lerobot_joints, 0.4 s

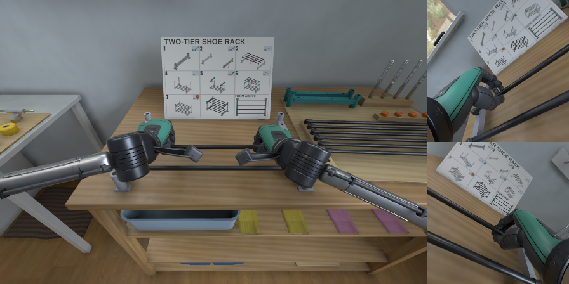R joints 58 52 -57 125 11 -70 69, 577 -132 43, 41 6 -91, 91 -1 41, 0, tips 15 44 122, 23 51 125, 5 51 123, -10 44 56, -22 42 51. L joints 84 53 -81 126 16 -77 77, 572 129 63, 41 5 -91, -91 1 -41, 7, tips 15 -35 124, 24 -56 126, 6 -57 125, -10 -43 56, -22 -42 51. Torso joints 156. Base. Head 0 27. Camera 198 0 402, 75 0 -66, 0 -100 0
{"right_j1.pos": 58.0, "right_j2.pos": 51.6, "right_j3.pos": -56.9, "right_j4.pos": 125.0, "right_j5.pos": 10.5, "right_j6.pos": -69.9, "right_j7.pos": 69.4, "right_grip.pos": 0, "right_thumb_x.pos": 15.0, "right_thumb_y.pos": 44.2, "right_thumb_z.pos": 122.3, "right_index_x.pos": 23.0, "right_index_y.pos": 50.9, "right_index_z.pos": 124.8, "right_middle_x.pos": 5.4, "right_middle_y.pos": 50.7, "right_middle_z.pos": 123.1, "right_ring_x.pos": -10.0, "right_ring_y.pos": 43.7, "right_ring_z.pos": 55.7, "right_little_x.pos": -21.7, "right_little_y.pos": 41.7, "right_little_z.pos": 50.8, "left_j1.pos": 83.6, "left_j2.pos": 53.2, "left_j3.pos": -80.6, "left_j4.pos": 126.0, "left_j5.pos": 16.3, "left_j6.pos": -76.7, "left_j7.pos": 77.3, "left_grip.pos": 7, "left_thumb_x.pos": 15.3, "left_thumb_y.pos": -34.8, "left_thumb_z.pos": 124.1, "left_index_x.pos": 24.5, "left_index_y.pos": -56.4, "left_index_z.pos": 125.5, "left_middle_x.pos": 6.4, "left_middle_y.pos": -56.8, "left_middle_z.pos": 125.0, "left_ring_x.pos": -10.0, "left_ring_y.pos": -43.4, "left_ring_z.pos": 55.8, "left_little_x.pos": -21.8, "left_little_y.pos": -41.6, "left_little_z.pos": 51.4, "t1.pos": 155.6, "forward.pos": 0.0, "left.pos": 0.0, "turn_left.pos": 0.0, "pan.pos": 0.1, "tilt.pos": 27.0}

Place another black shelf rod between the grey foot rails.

{"right_j1.pos": 56.0, "right_j2.pos": 51.8, "right_j3.pos": -57.4, "right_j4.pos": 124.5, "right_j5.pos": 7.5, "right_j6.pos": -67.9, "right_j7.pos": 71.1, "right_grip.pos": 0, "right_thumb_x.pos": 15.5, "right_thumb_y.pos": 37.2, "right_thumb_z.pos": 123.3, "right_index_x.pos": 23.6, "right_index_y.pos": 57.4, "right_index_z.pos": 125.3, "right_middle_x.pos": 6.4, "right_middle_y.pos": 59.3, "right_middle_z.pos": 124.6, "right_ring_x.pos": -10.0, "right_ring_y.pos": 41.0, "right_ring_z.pos": 59.8, "right_little_x.pos": -21.2, "right_little_y.pos": 40.2, "right_little_z.pos": 54.4, "left_j1.pos": 82.2, "left_j2.pos": 53.0, "left_j3.pos": -81.6, "left_j4.pos": 125.9, "left_j5.pos": 12.9, "left_j6.pos": -76.3, "left_j7.pos": 78.4, "left_grip.pos": 5, "left_thumb_x.pos": 15.3, "left_thumb_y.pos": -34.6, "left_thumb_z.pos": 124.2, "left_index_x.pos": 24.6, "left_index_y.pos": -56.5, "left_index_z.pos": 125.6, "left_middle_x.pos": 6.4, "left_middle_y.pos": -56.9, "left_middle_z.pos": 125.1, "left_ring_x.pos": -10.1, "left_ring_y.pos": -43.7, "left_ring_z.pos": 55.5, "left_little_x.pos": -21.1, "left_little_y.pos": -40.8, "left_little_z.pos": 52.2, "t1.pos": 155.6, "forward.pos": 0.0, "left.pos": 0.0, "turn_left.pos": 0.0, "pan.pos": 0.1, "tilt.pos": 27.0}
